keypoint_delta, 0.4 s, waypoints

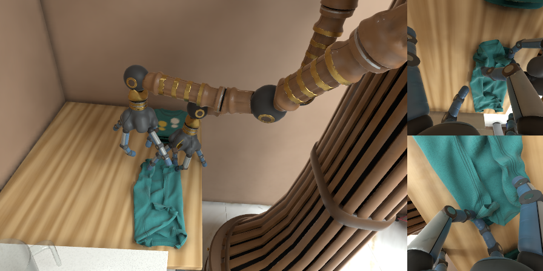R -20 813 769, -22 96 -15, -41 5 91, 1, tips 0 -12 174, 115 0 177, 0 9 173, -136 -1 166. L -158 691 735, 2 100 -6, 63 4 78, 51, tips 0 36 179, 146 0 157, 0 -35 179, -146 0 158. Camera 827, 7 63 77, 99 -12 0

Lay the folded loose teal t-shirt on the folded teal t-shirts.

R499502500497500504500499495t500505498i501500500m500493496r508500506 L517585510503500505497500498t500500500i500500500m500501500r500500500
